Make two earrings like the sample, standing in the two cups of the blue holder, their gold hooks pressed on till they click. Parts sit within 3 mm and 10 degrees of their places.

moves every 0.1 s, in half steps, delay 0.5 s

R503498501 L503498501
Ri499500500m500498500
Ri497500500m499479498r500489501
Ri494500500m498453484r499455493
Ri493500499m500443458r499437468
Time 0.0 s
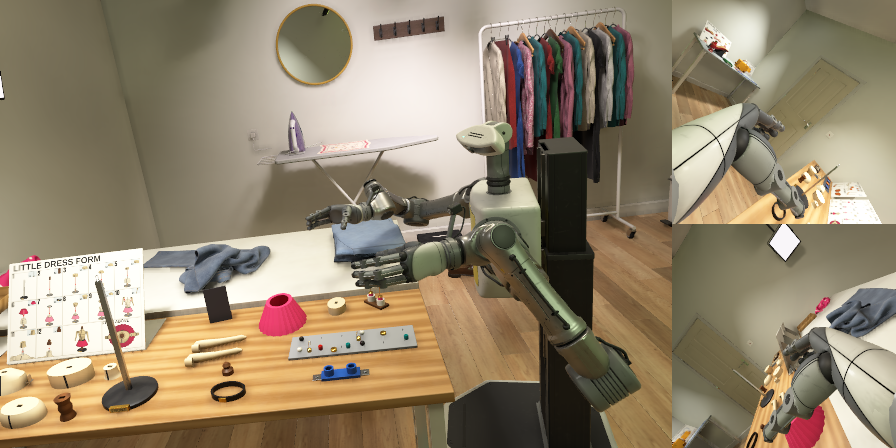C518 R476623646454507412411491546104t509490633i525612635m507613635r489613631e560655748 L504599498410511541542509590103t509510633i525388635m506387635r489387631e607660466

Rm501461455r500449443
Rm502485469r500478451
Rm501496488r501496479
Rm500499493r501500494
Rm500500495r501501497
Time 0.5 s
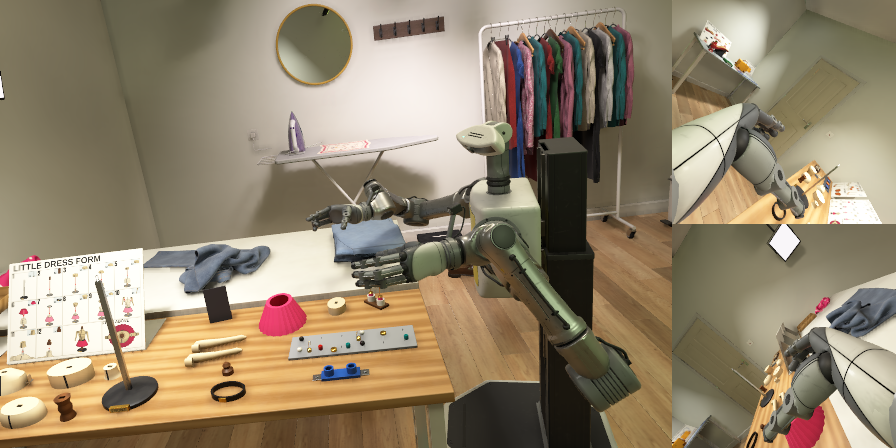C518 R476622646454508412411491546081t509490633i519612635m505562615r488565621e560655748 L504599498410511541542509590103t509510633i525388635m506387635r489387631e607660466

Rt500503501i499497501
R503496501t501506501i500490502
R503492501t502509500i500488501
R503492501t502510500i500488500
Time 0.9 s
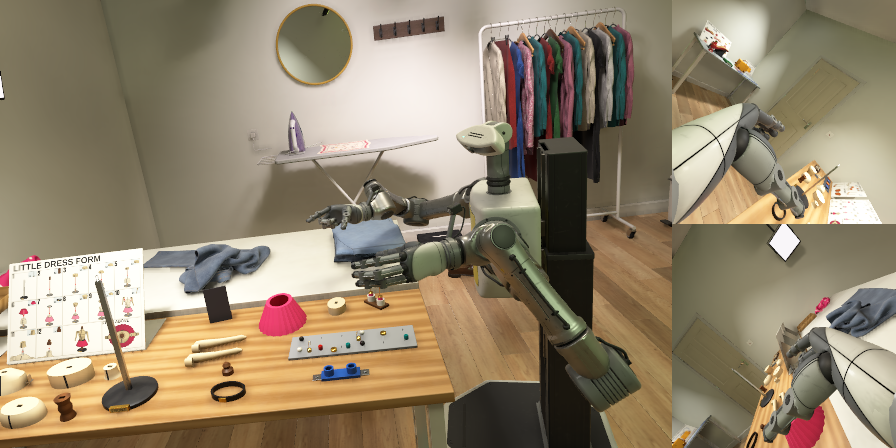C518 R476622646454508412411491546074t509490633i517612634m507547583r489543574e560655748 L504599498410511541542509590103t509510633i525388635m506387635r489387631e607660466

Rt502509499i500490497
Rt502509498i500490494
Rt502510494i500490491
Rt502510492i500491491
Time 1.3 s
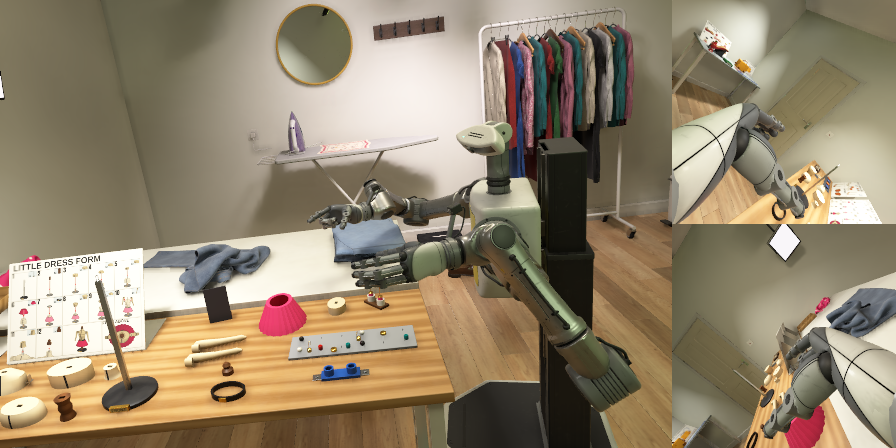C518 R476622646454508412411491546062t510497634i516602636m507547580r489544571e560655748 L504599498410511541542509590103t509510633i525388635m506387635r489387631e607660466

Rt502510491i500491495
Rt502510494i501491498
R503496503t502509497i501490500
Ri501494500
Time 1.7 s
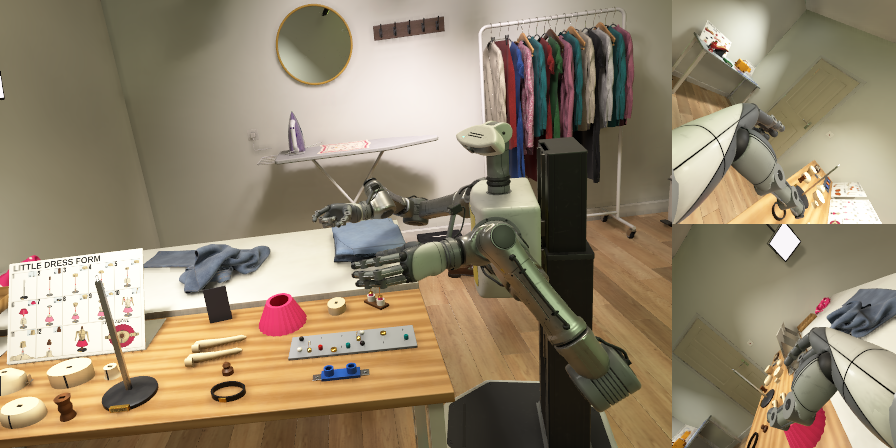C518 R476622646454508412411491546041t512510631i516587629m507547580r489544571e560655748 L504599498410511541542509590103t509510633i525388635m506387635r489387631e607660466

Rt501504500i501495500
Rt501504500i501496500
Ri500497500
Rt501504500
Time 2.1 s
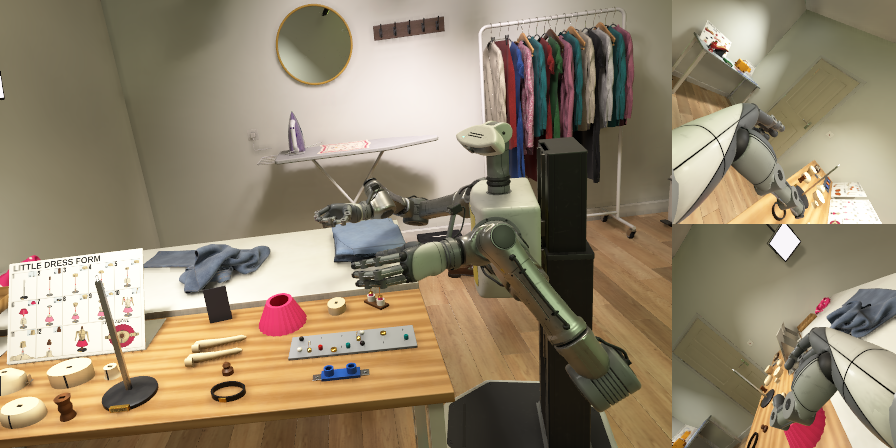C518 R476621646454508412411491546023t515523622i517575624m507547580r489544571e560654748 L504600498410511541542509590103t509510633i525388635m506387635r489387631e607660466

Rt500501500i500498499 L503496501
R503494501t500505499i501494498m500500499r500500499e500496500 L503492501e500494500
R503484501t500502500i500500499m500500501r500499500e500486500 L503484501e500486500
R503474501i499502500m500500501e500476500 L503476501e500476500
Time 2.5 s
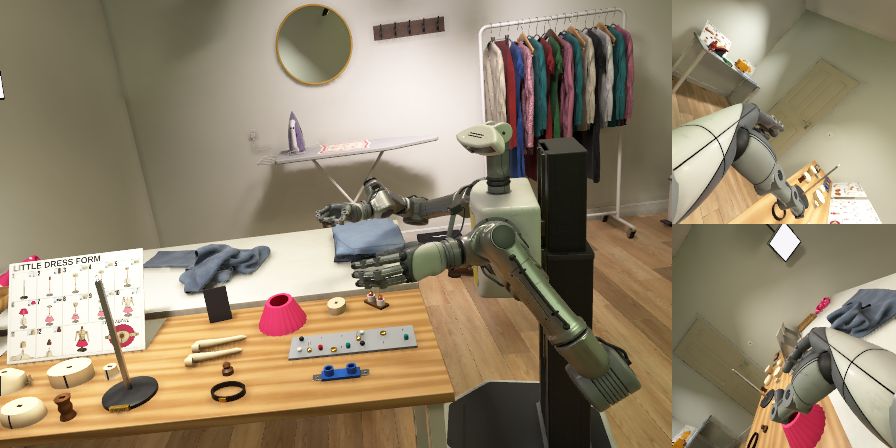C518 R476621646454508412411491546015t516528622i518570624m507547580r489544571e560654749 L504599498410511541542509590103t509510633i525388635m506387635r489387631e607660466

R503468501i499503501e500470500 L503466503e500468500
R503460501e502462499 L503458503e498460501
R503452501t500501500e500454500 L503452501e497454499
R503444501r500501500e498448501 L503446501e496448495
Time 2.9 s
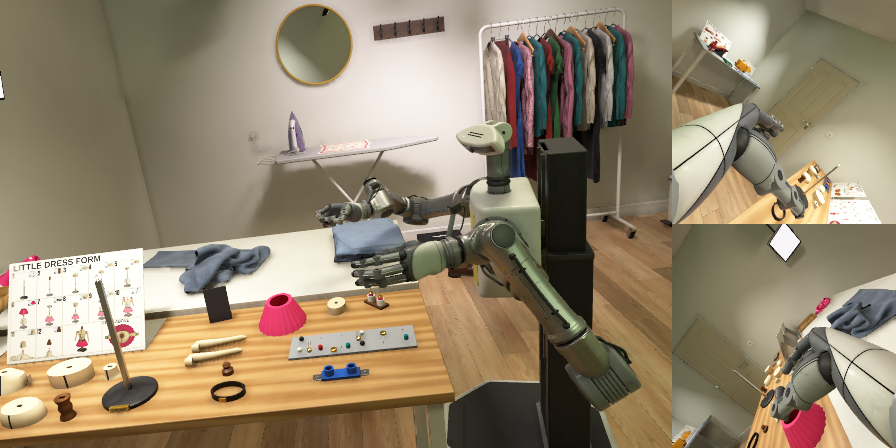C518 R476620646454508412411491546009t517532622i519567623m507547580r489544571e560653749 L504598498410511541542509590103t509510633i525388635m506387635r489387631e607659466

R503442501e496446502 L503442501e493444494
R503448503e498452501 L503446501e497448497
R503452503e500454500 L503450501e497452499
R503454501e500456500 L503452503e500454500
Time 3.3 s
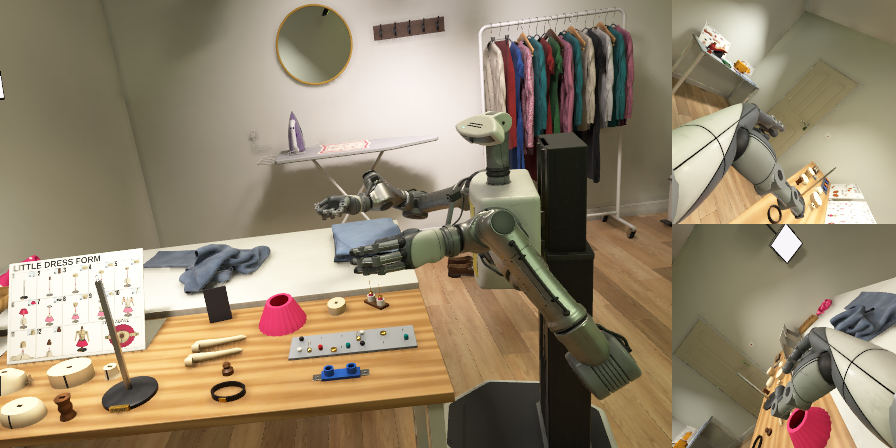C518 R476612646454507412411491546011t517532622i518570624m507547581r489543571e560645748 L504590498410511541542509590103t509510633i525388635m506387635r489387631e607651466

R503452501e500454500 L503454503e500454500
R503454501e500456500 L503454501e500456500
R503452501e500454500 L503452501e497454499
R503452501e500454500 L503450501e497452499
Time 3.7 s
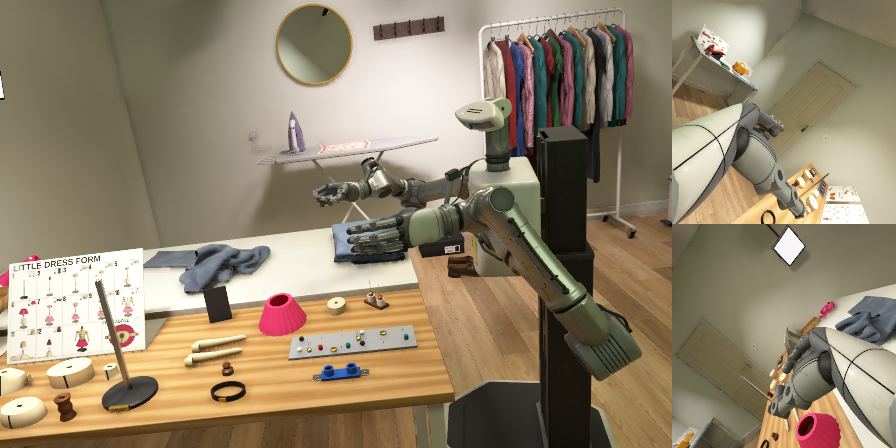C518 R476601647454508412411491546010t517532622i518570624m507547581r489544571e559635749 L504579498410511541542509590103t509510633i525388635m506387635r489387631e607640465

R503454501e500456500 L503454501e500456500
R503454501e500456500 L503454501e500454500
R503454501e500456500 L503454503e500456500
R503452501e500454500 L503452503e500454500
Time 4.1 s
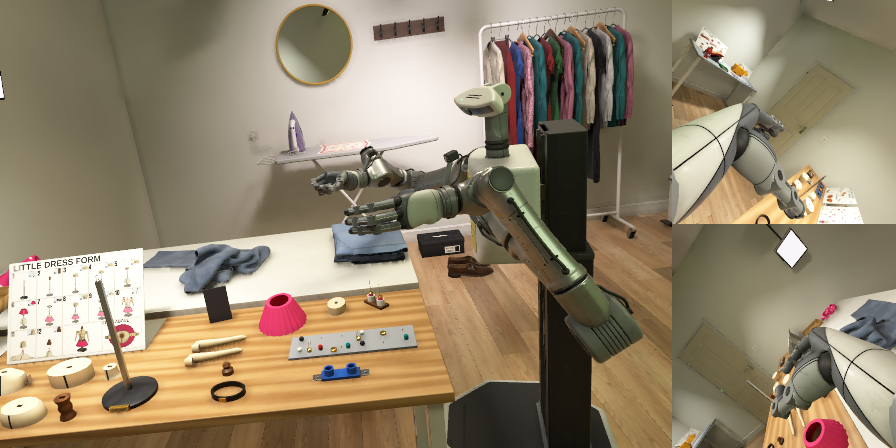C518 R476591646454508412411491546010t517532622i518570624m507547581r489544571e559625749 L504570498410511541542509590103t509510633i525388635m506387635r489387631e607631465

R503452501e500454500 L503452501e500454500
R503452501e500454500 L503450501e499452498
R503452503e500454500 L503452501e497452499
R503452503e500456500 L503452501e497454499
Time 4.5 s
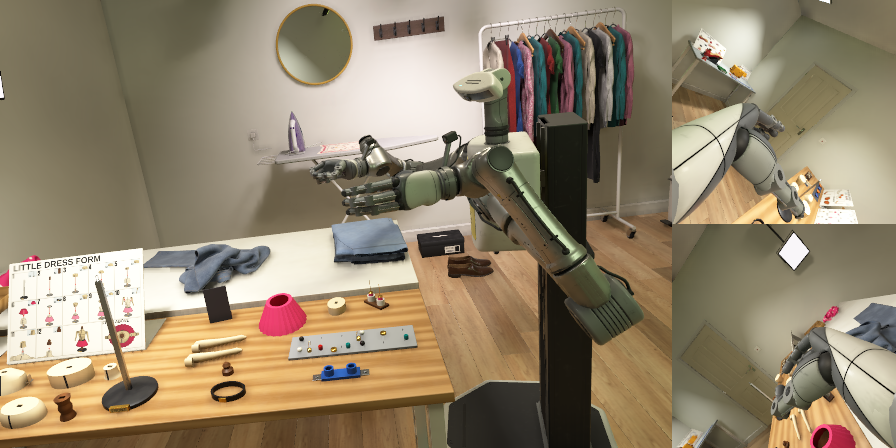C518 R476582646454508412411491546010t517532622i518570624m507547581r489544571e559616749 L504560498410511541542509590103t509510633i525388635m506387635r489387631e607621465

R503454501e500456500 L503452501e497456499
R503456501e500456500 L503454503e500456500
R503454501e500454500 L503454503e500454500
R503452503e500454500 L504452500e500454500
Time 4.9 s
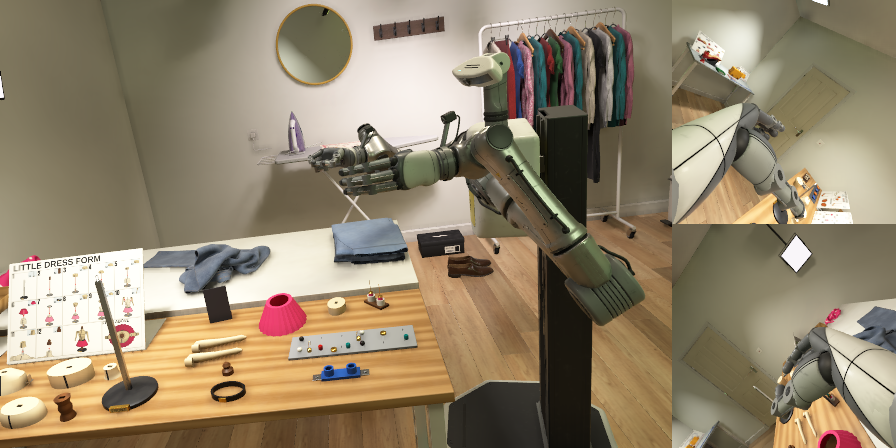C518 R476572646454508412411491546010t517532622i518570624m507547581r489544571e559606749 L504551498410511541542509590103t509510633i525388635m506387635r489387631e607611465

R503454501e500456500 L504452500e500456500
R503454501e500456500 L503452501e499454498
R503452501e500454500 L503452503e497454499
R503452503e500454500 L503454503e500454500
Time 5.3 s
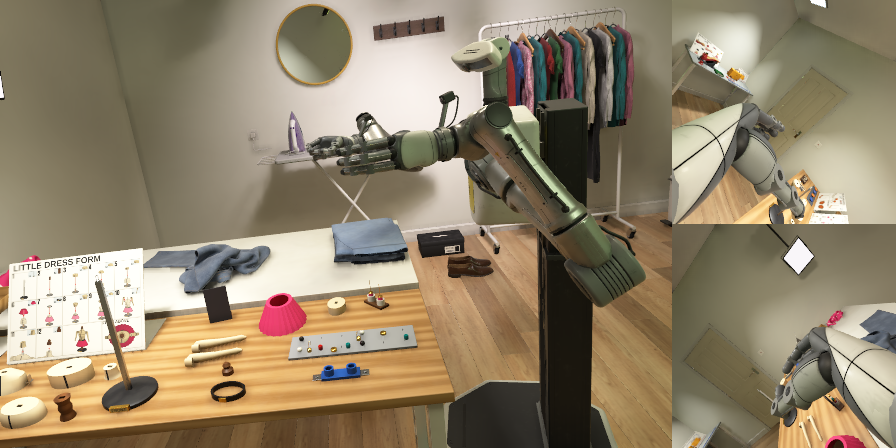C518 R476563646454508412411491546010t517532622i518570624m507547581r489544571e559597749 L504541498410511541542509590103t509510633i525388635m506387635r489387631e607602465

R503458503e502460499 L503460503e503460501
R503468501e504466498 L503466501e504468505
R503476501e504474498 L503474501e502476504
R503484501e502484499 L503484501e501484502
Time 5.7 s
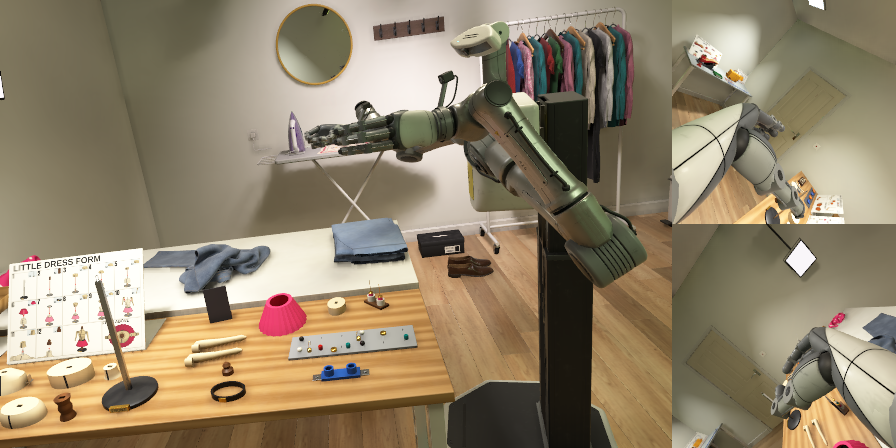C518 R476554646454508412411491546010t517532622i518570624m507547581r489544571e559587749 L504532498410511541542509590103t509510633i525388635m506387635r489387631e607593465

hold
hold
hold
hold
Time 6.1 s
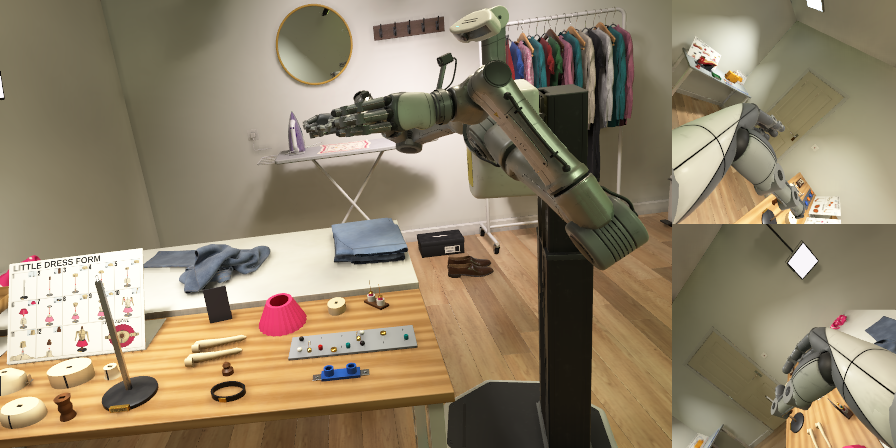C518 R476547646454508412411491546010t517532622i518570624m507547581r489544571e560580748 L504525498410511541542509590103t509510633i525388635m506387635r489387631e607586466

B500501501
B497504509
B492509524
B486515540
B481520554
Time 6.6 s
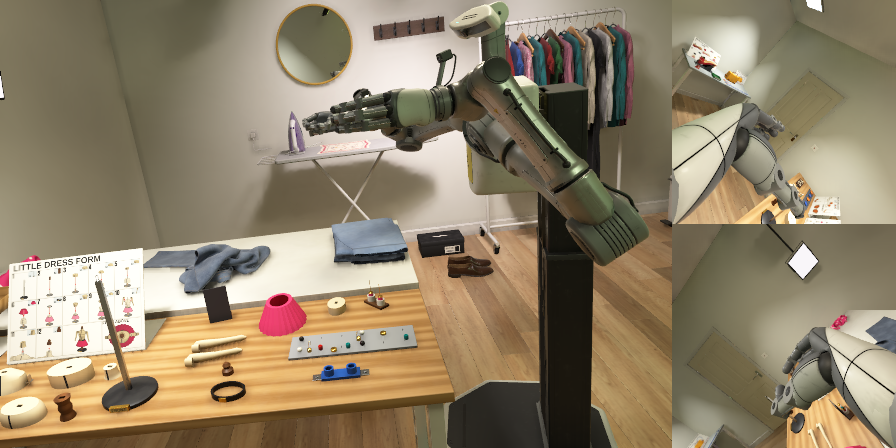C518 R476546646454508412411491546010t517532622i518570624m507547581r489544571e560579748 L504524498410511541542509590103t509510633i525388635m506387635r489387631e608585466

B476524564
B474526571
B474526573
L502496506 B475525571
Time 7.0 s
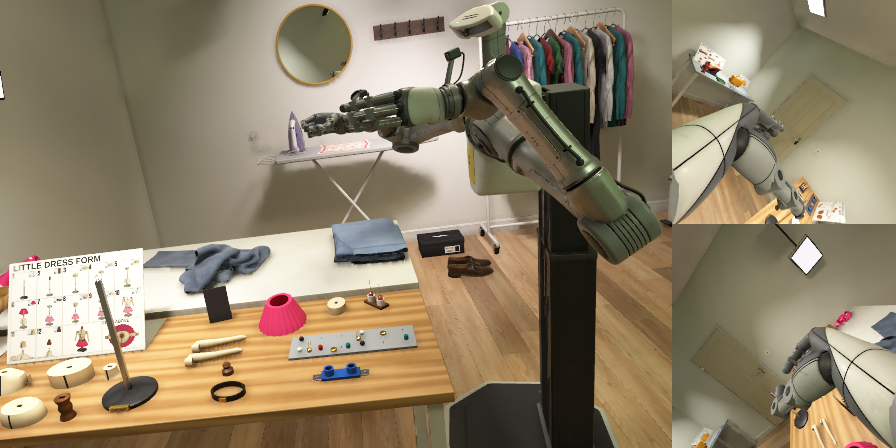C518 R475546635459507409409492540010t517532622i518570624m507547581r489544571e553579741 L512524489407512535536510593103t509510633i525388635m506387635r489387631e619585462

B477524564
B481520554
B485515541
B491509525
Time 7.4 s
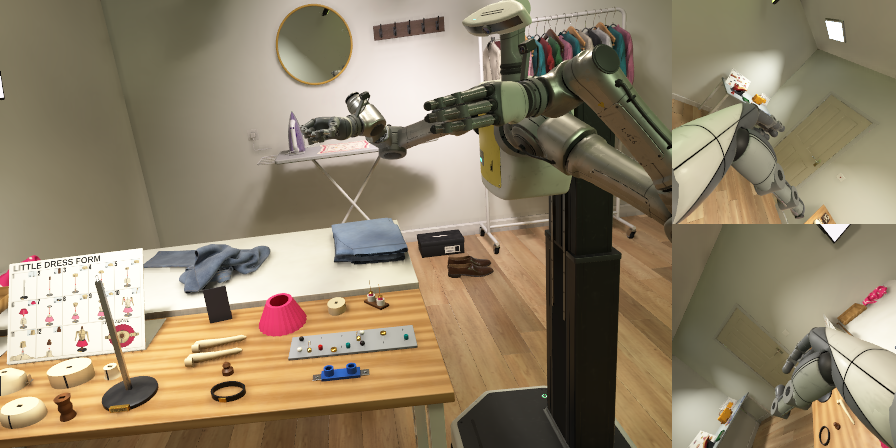C518 R482546593478508403403491521010t517532622i518570624m507547581r489544571e537579714 L547524457402511517518509598103t509510633i525388635m506387635r489387631e655585454

hold
hold
hold
hold
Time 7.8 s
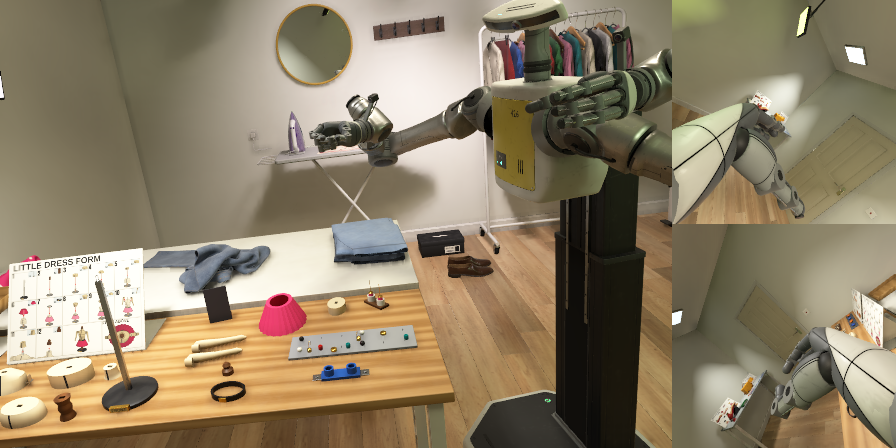C518 R492546562494508401401491506010t517532622i518570624m507547581r489544571e527579691 L578524439401511501502509600103t509510633i525388635m506387635r489387631e685585452

hold
hold
hold
hold
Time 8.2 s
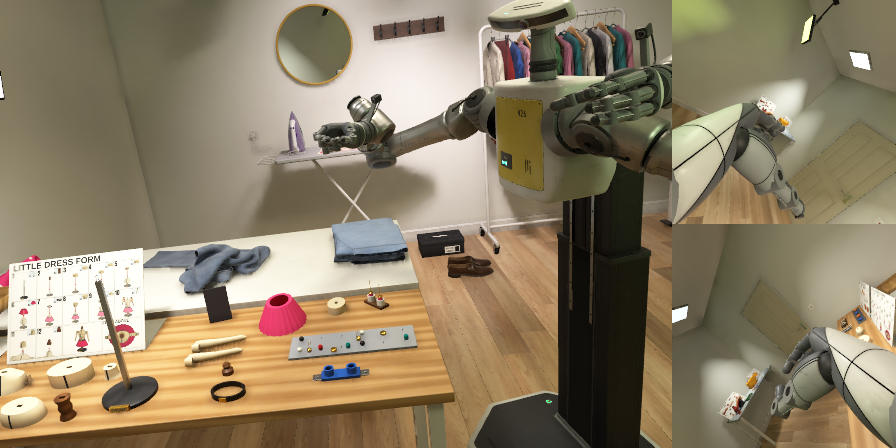C518 R492546561495507400400492504010t517532622i518570624m507547581r489544571e526579688 L580524438401512499501509600103t509510633i525388635m506387635r489387631e688585452

hold
R503500503499498498500
R511504500494496492500
R522510500487492479500e508512503
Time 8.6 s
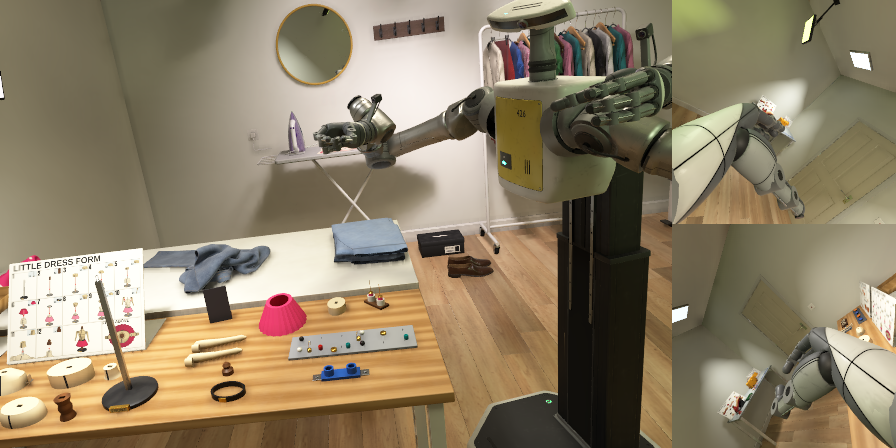C518 R493546560495508400400491504010t517532622i518570624m507547581r489544571e526579688 L581524437401511499500509600103t509510633i525388635m506387635r489387631e688585452

R532516498480486467500e511516506
R540520498472480453500e517522510
R548524500462476440500e522532512
R554522504457474427500e528536514
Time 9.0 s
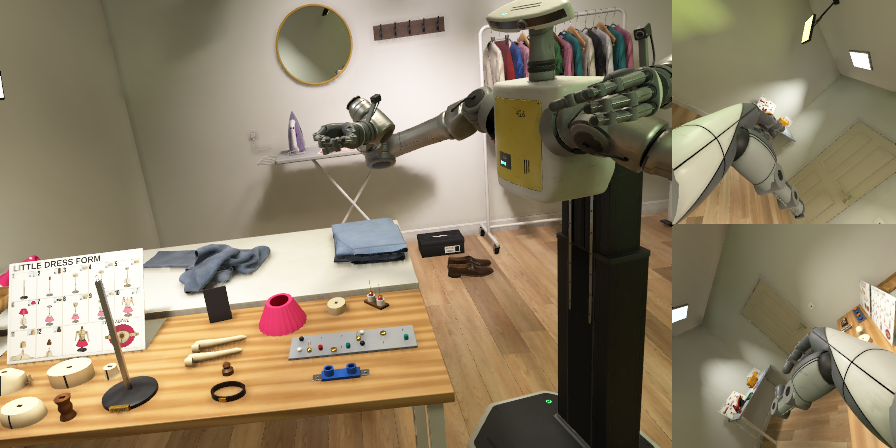C518 R493546560497506400400494503010t517532622i518570624m507547581r489544571e527580688 L581524438401511499501509600103t509510633i525388635m506387635r489387631e688585452

R556520509451472414500e533540517
R553514517443470400500e541540520
R547512524438470387500e546544522 L503498503
R535508533433470374500e551544524
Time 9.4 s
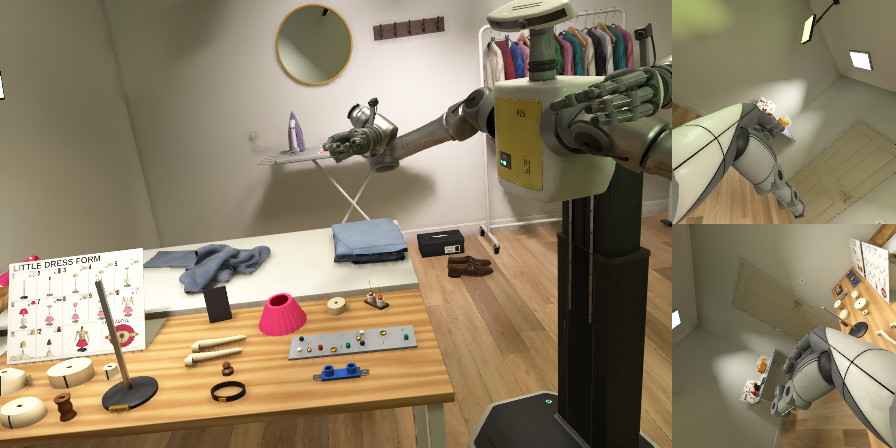C518 R501550559508486401404525489010t517532622i518570624m507547581r489544571e530585690 L581524438401511499501509600103t509510633i525388635m506387635r489387631e688585452

R522510543429470365500e558544524
R506512552423472357500e563544526
R492522558420474349500e567542526
R479532563415476347500e571540525
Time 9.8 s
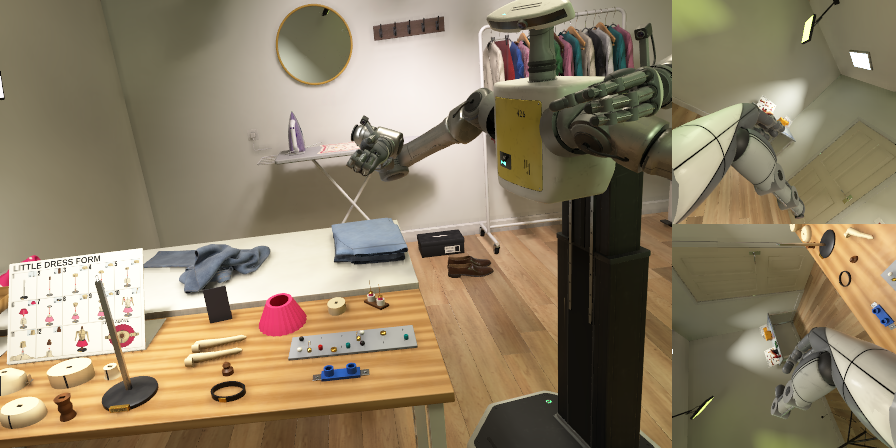C518 R511552562501445417445569453010t517532622i518570624m507547581r489544571e538594693 L581524438401511500501509600103t509510633i525388635m506387635r489387631e688585452

R466548568411482344500e576538522
R460564571408486348500e579538519
R455584575405494349500e584540515
R460598580401502355500e590540512
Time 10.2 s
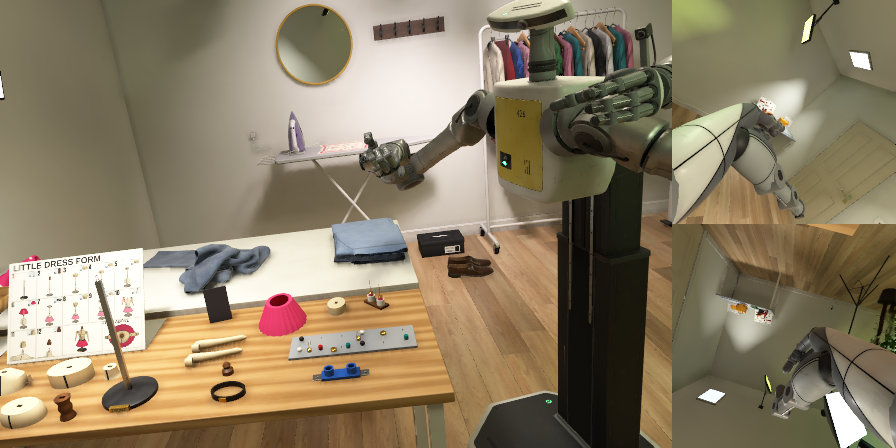C518 R511554573446435447526547416010t517532622i518570624m507547581r489544571e551604698 L581524438401511500501509600103t509510633i525388635m506387635r489387631e688585452

R464614580400510364500e588532513
R475626580401518372500e585526512
R486634580407526381500e580520510
R497636577415534390500e577514509
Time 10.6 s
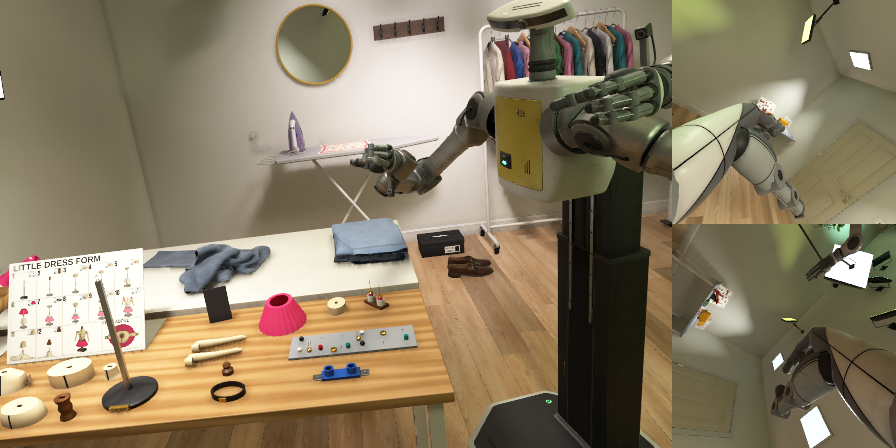C518 R500570588407496463533447422010t517532622i518570624m507547581r489544571e567611703 L581524438401511500501509600103t509510633i525388635m506387635r489387631e688585452

R510632572424540402500e570510508
R521626565433542413500e561506507
R527618560443542426500e554504506
R532604552454540437500e545500505
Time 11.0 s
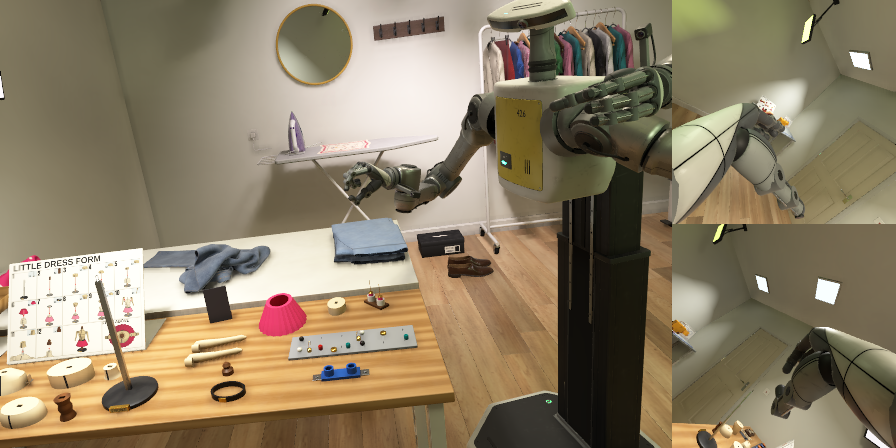C518 R495597604427550453455414477010t517532622i518570624m507547581r489544571e585616707 L581524438401511500501509600103t509510633i525388635m506387635r489387631e688585452

R533588543465536447500e536500504
R529568533474528459500e527498502
R523550525483522470500e519498503
R515528515490514482500e509500501
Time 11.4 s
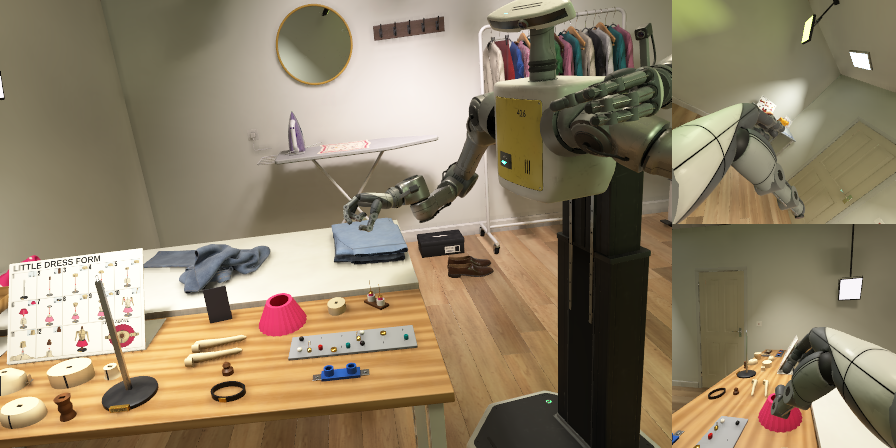C518 R499624617451563440413461530010t517532622i518570624m507547581r489544571e599617708 L581524438401511499501509600103t509510633i525388635m506387635r489387631e688585452

R508512508
hold
hold
hold
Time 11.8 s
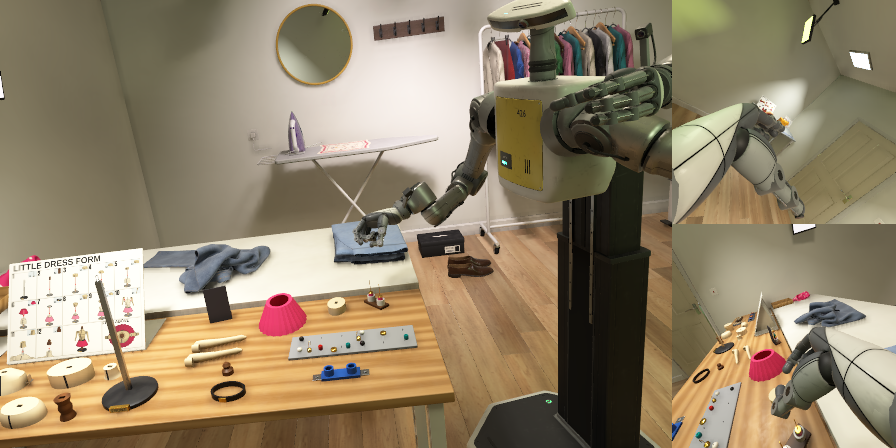C518 R506639624457564436415496553010t517532622i518570624m507547581r489544571e605617709 L581524438401511499500509600103t509510633i525388635m506387635r489387631e688585452

hold
hold
R500500500
hold
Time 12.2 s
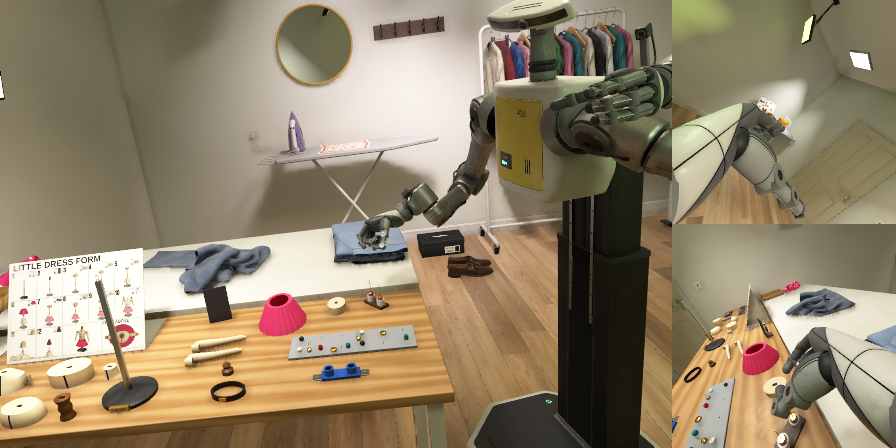C518 R506641625458564436417500555010t517532622i518570624m507547581r489544571e606617709 L581524438401511499500509600103t509510633i525388635m506387635r489387631e688585452

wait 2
R501508502
R501518502
R500532500
R498546501
R499562503e518518482
R499570503e519518479
R501572502
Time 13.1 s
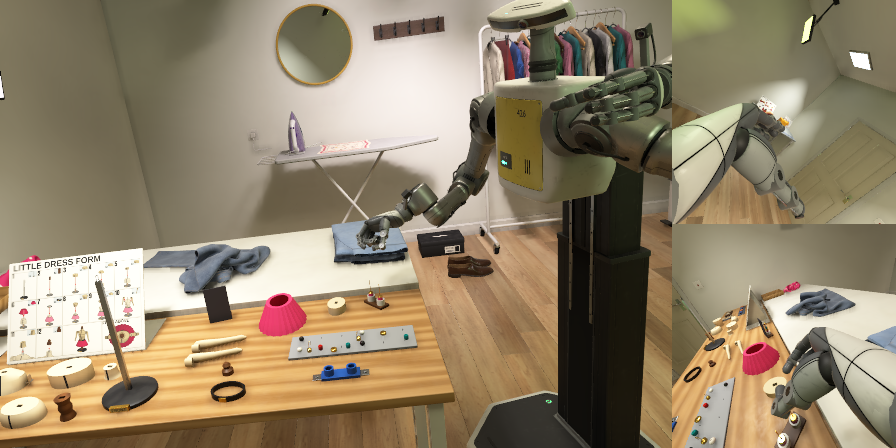C518 R506642625458564436417500555010t517532622i518570624m507547581r489544571e607618708 L581524438401511499500509600103t509510633i525388635m506387635r489387631e688585452

R501566502
R499554503
R499540503
R501528502
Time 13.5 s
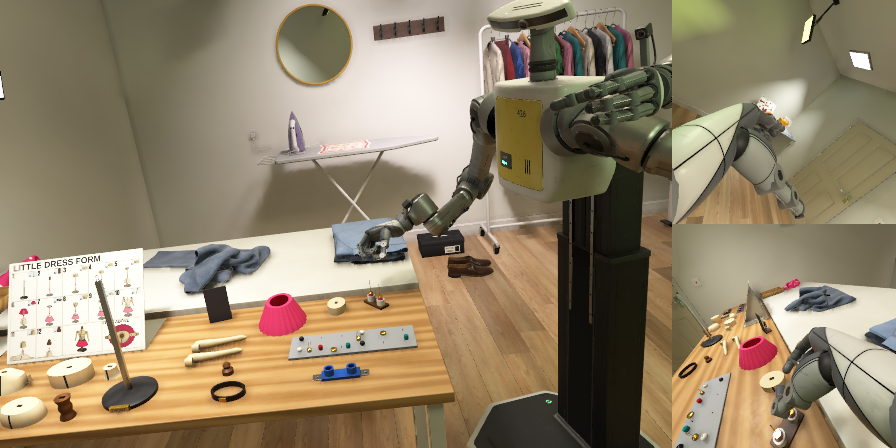C518 R506653624458564436417500555010t517532622i518570624m507547581r489544571e610621704 L581524438401511499500509600103t509510633i525388635m506387635r489387631e688585452

R501518502e501504497
R501508502e496500502
R501502502e497498503
hold
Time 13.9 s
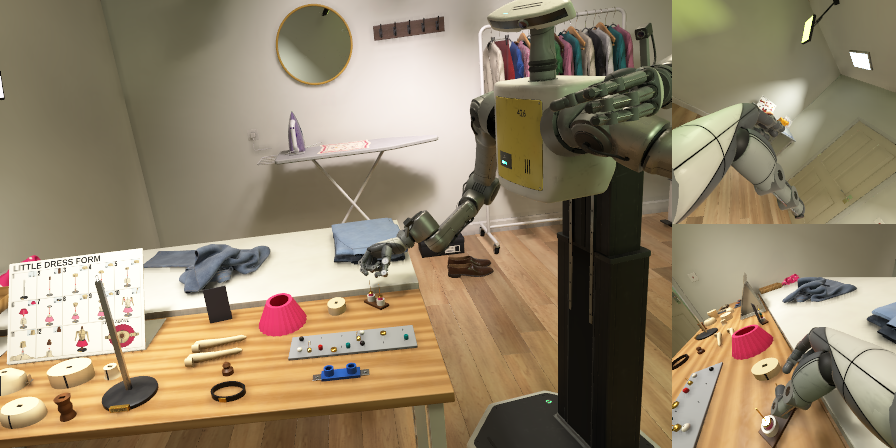C518 R505665624458564436417500555010t517532622i518570624m507547581r489544571e614626698 L581524438401511499500509600103t509510633i525388635m506387635r489387631e688585452

R501500502
hold
hold
hold
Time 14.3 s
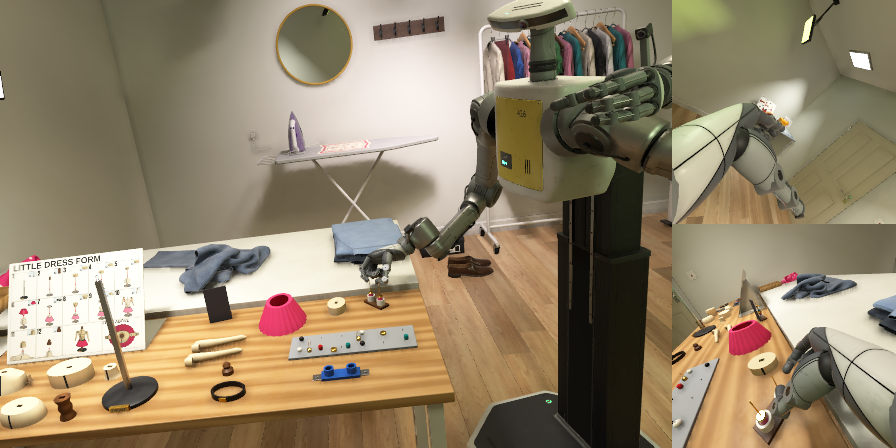C518 R506669625458564436417500555010t517532622i518570624m507547581r489544571e614626698 L581524438401511499500509600103t509510633i525388635m506387635r489387631e688585452

R494518490
R488534481
R488536481
R494528490499500498500t500502500i500498500
R498516496t501505500i501495500
R501508502
Rt501505500i501495500
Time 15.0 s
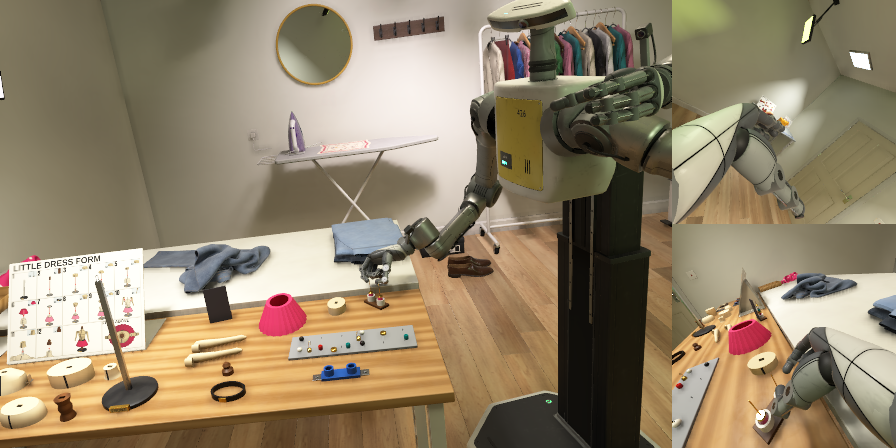C518 R505671623458564436417500555010t517532622i518570624m507547581r489544571e614629695 L581524438401511499500509600103t509510633i525388635m506387635r489387631e688585452

R501500502t501505500i500495500
Rt500501499i500498499
Rt500503498i500496497m500500497r500500497
hold
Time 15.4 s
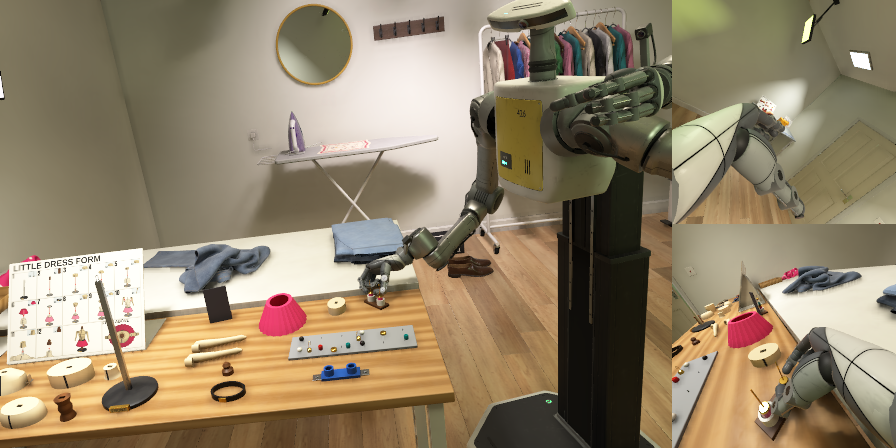C518 R503676621458564436417501555006t517535622i519567624m507547580r489544571e614631692 L581524438401511499500509600103t509510633i525388635m506387635r489387631e688585452

Rt500505499m500500496r500500497
Rt500505499m500500497r500500497
R501492502t500505499m500500497r500500497
R501484502t500504499i501496499m500500497r500500497
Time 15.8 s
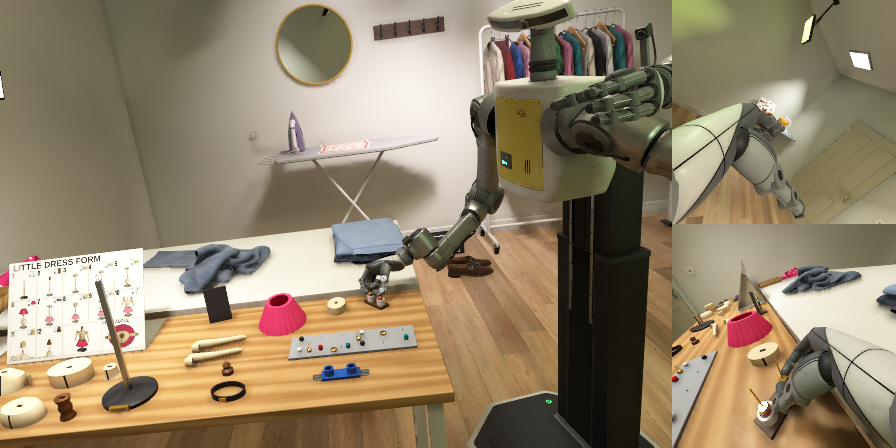C518 R503676621458564436417501555003t517537622i519565624m507547580r489544571e614631692 L581524438401511499500509600103t509510633i525388635m506387635r489387631e688585452

R501468502
R500454500t500504499m500501497r500501498e486484523
R501434493e478482526
R504418483e472484522
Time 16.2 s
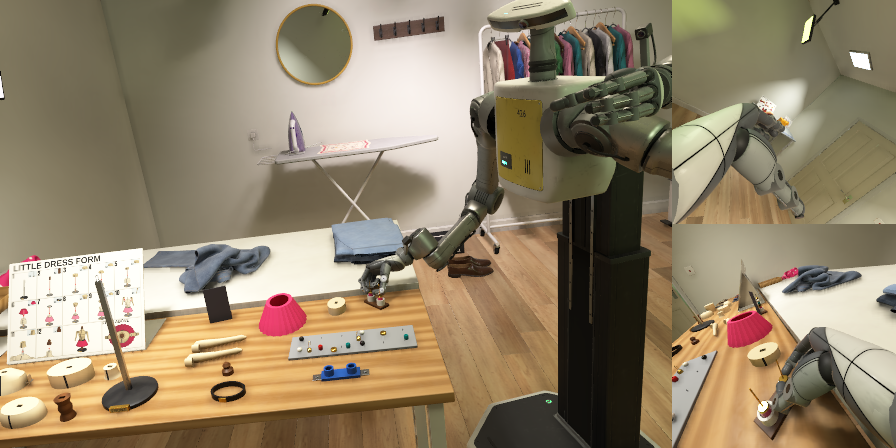C518 R503676621458564436417501555002t518538622i519564623m507547576r489544567e613631692 L581524438401511499500509600103t509510633i525388635m506387635r489387631e688585452

R508410462500502500500e466498506
R510412442e458512483
R507426419500502500500e454532452
R503442403500502500500e450544426
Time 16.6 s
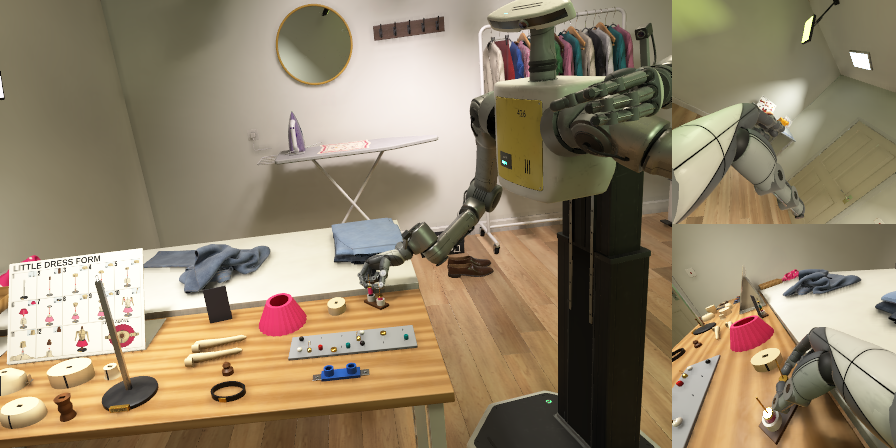C518 R503669621458564436417501555003t518538622i519565624m507548572r489545564e611628696 L581524438401511499500509600103t509510633i525388635m506387635r489387631e688585452

R499464394500502500500e448552407
R493480390500502500500e448548396
R484492390500502500500e448542392
R478500390498502501500e450532391
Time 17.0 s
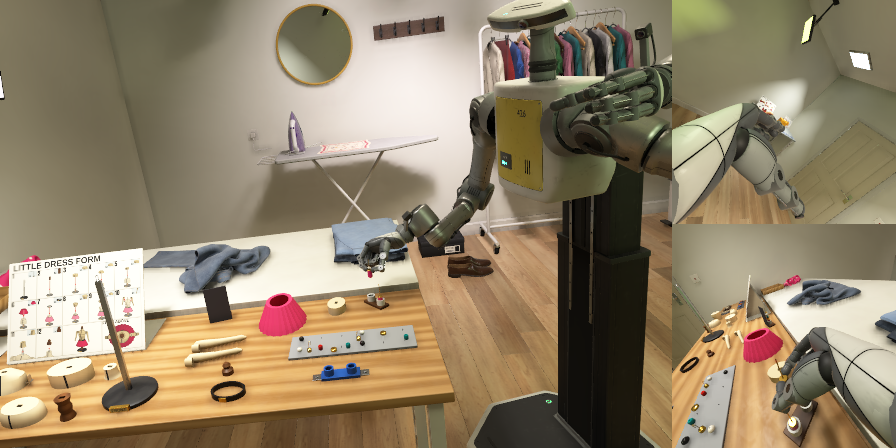C518 R505651612457565437417501556003t518538622i519565624m507548571r489545563e603630693 L581524438401511499500509600103t509510633i525388635m506387635r489387631e688585452

R472512392498502501500e454524396
R468520396500502500500e455516397
R463526401500502500500e450506406
R457530403500502500500e424490428
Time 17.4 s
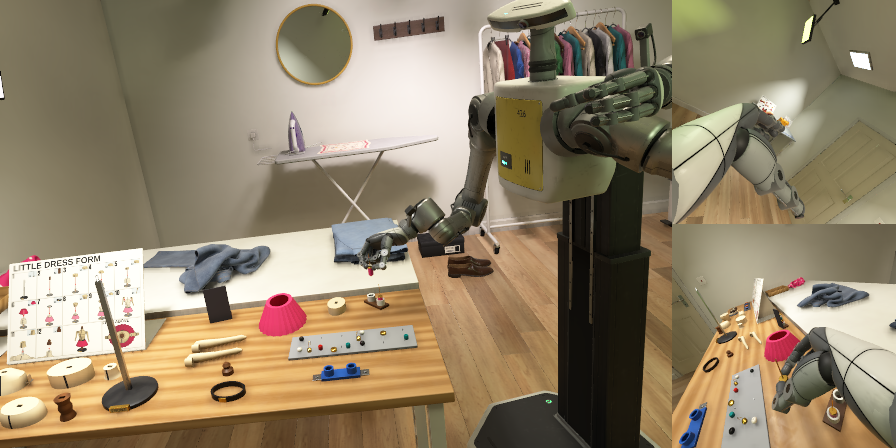C518 R504644589456565438418500558003t518538622i519564624m507548571r489545563e593640672 L581524438401511499500509600103t509510633i525388635m506387635r489387631e688585452

R453534407500502500500e403474443
R447538414500502500500e414474438
R443544420497502499500e441478425
R444548422497502499500e457480418
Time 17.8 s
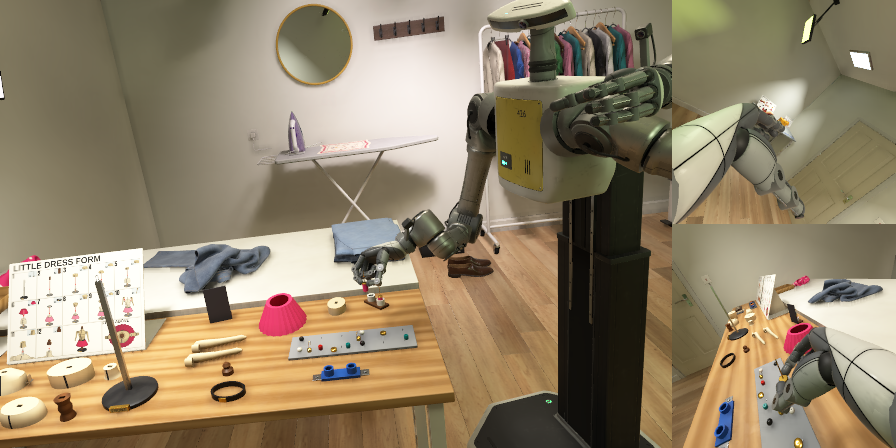C518 R498648567455565439420500559003t518538622i519565624m507548571r489545563e583644651 L581524437401511499500509600103t509510633i525388635m506387635r489387631e688585452

R446546432e463478422
R453544444500502500500e467478431
R462538460
R471530473
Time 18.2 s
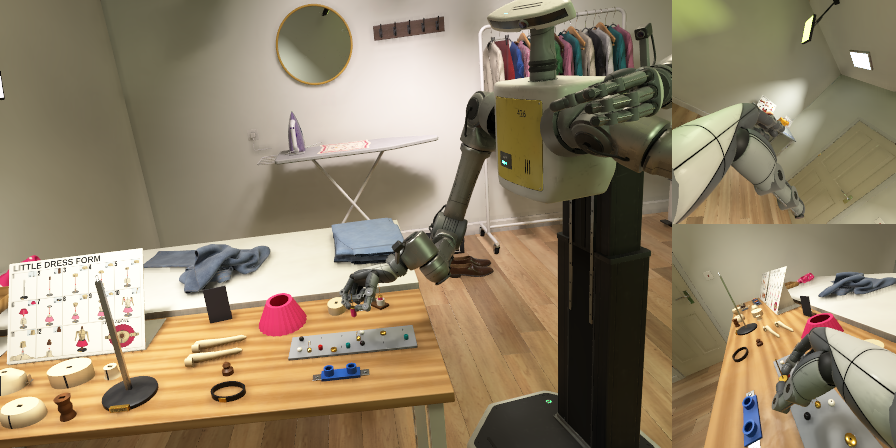C518 R487655547453565440421500561003t518538622i519565624m507548571r489545563e567639637 L581524438401511499500509600103t509510633i525388635m506387635r489387631e688585452

R480522484
R490514491
R495508498
hold
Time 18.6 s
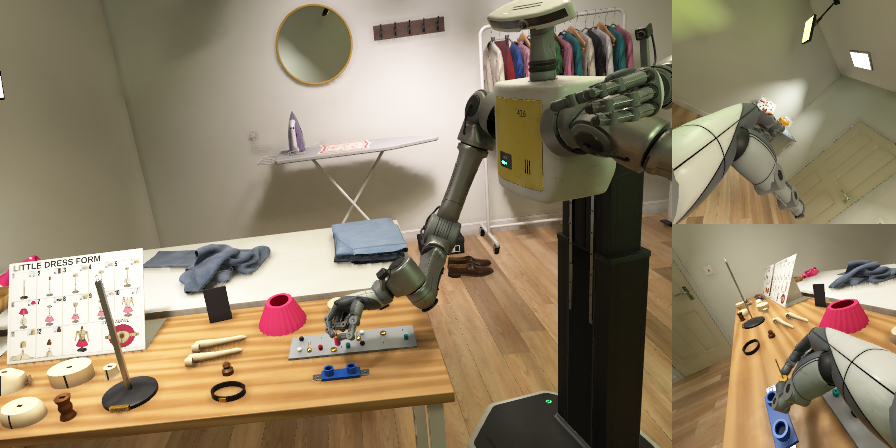C518 R476665533452564440422500562003t518538622i519565624m507548571r489545563e560635623 L581524437401511499500509600103t509510633i525388635m506387635r489387631e688585452

hold
hold
hold
hold
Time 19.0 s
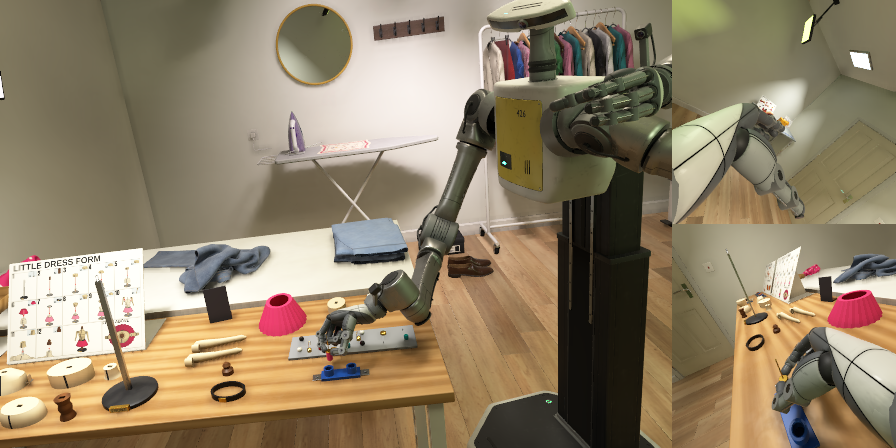C518 R473669529453564440422500562003t518538622i519565624m507548571r489545563e559633619 L581524438401511499500509600103t509510633i525388635m506387635r489387631e688585452

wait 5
R498500496503500501500
R496504491
R497506488503500501500
R497506493503500501500
R499504498
R501504502
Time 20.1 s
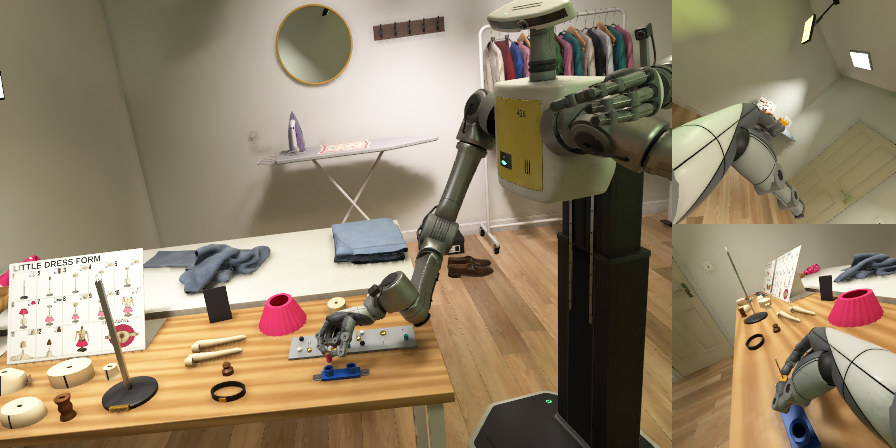C518 R472670529453564440422500562003t518538622i519565624m507548571r489545563e559633618 L581524438401511499500509600103t509510633i525388635m506387635r489387631e688585452

R503506503
R503508503
R501512502
R501514502
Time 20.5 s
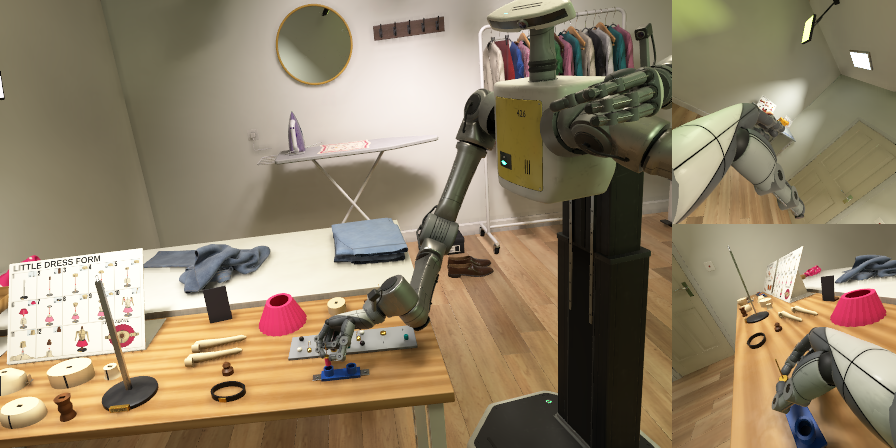C518 R471671527452565442422498562003t518538622i519565624m507548571r489545563e558632616 L581524437401511499500509600103t509510633i525388635m506387635r489387631e688585452

R501512502e493496499
R503510501t500503500i500497499e487494501
R501506502t500501500i500499500
R501504502t500500499i500501500
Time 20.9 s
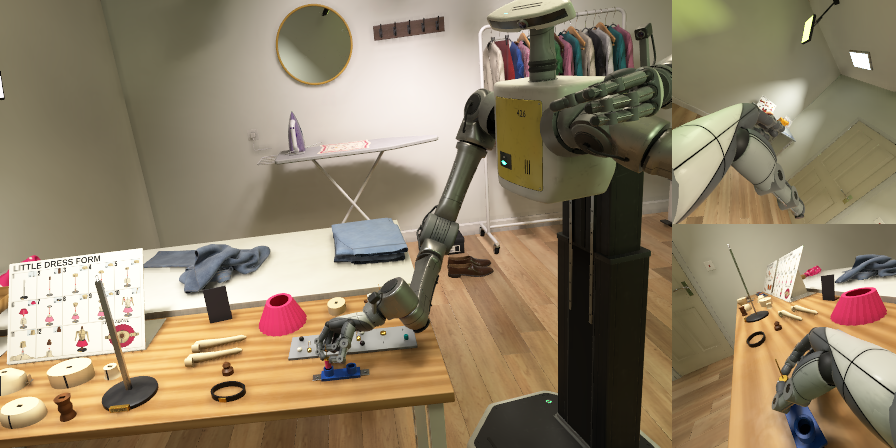C518 R472673527452565442422498562003t518538622i519565624m507548571r489545563e558632615 L581524438401511499500509600103t509510633i525388635m506387635r489387631e688585452

Rt500499500
Rt500499500i500501500
Rt500499500i500501500
Rt500497500i500503500
